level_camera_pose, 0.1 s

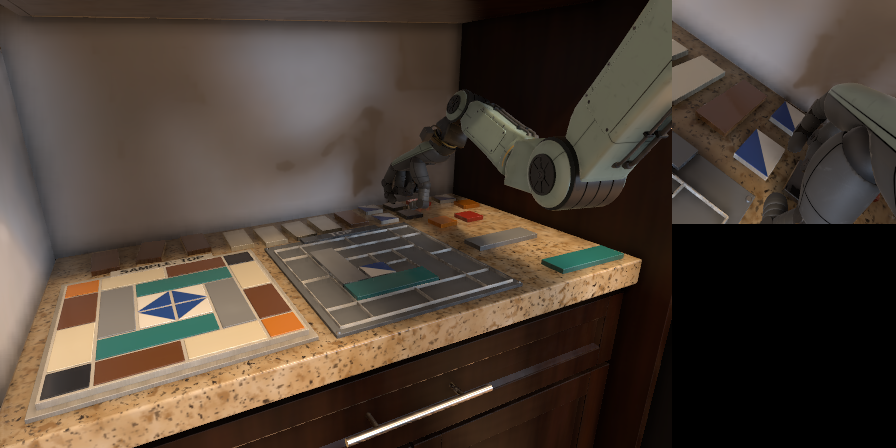R 148 305 1003, -15 98 -11, -56 0 83, 31, tips 22 21 131, 21 91 132, 8 52 89, -13 48 79. Base. Camera 341, -1 32 95, 100 3 0
R537576501485598489444500583031t500500500i500500500m500500500r500500500 B500500500

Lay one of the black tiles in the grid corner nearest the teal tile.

R541577508482598492456500590032
